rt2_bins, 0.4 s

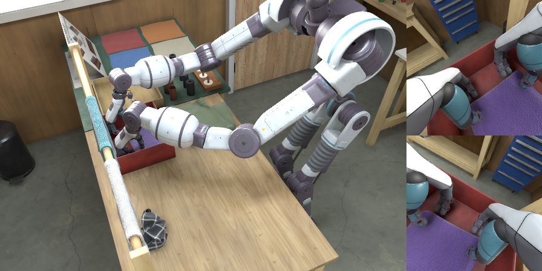R 824 -298 44, -35 11 -93, 93 13 -34, 39, tips 22 28 153, 30 88 154, 6 88 154. L 814 -158 44, -34 -14 -93, -94 5 34, 39, tips 22 -28 153, 30 -87 155, 6 -87 155. Base. Camera 868 1005 1221, -22 -67 -71, -94 35 -4

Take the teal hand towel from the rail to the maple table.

0 130 128 129 128 128 128 173 128 129 128 128 127 128 128 128 128 130 128 129 128 128 128 173 128 128 128 128 128 128 128 128 128 128 128 128
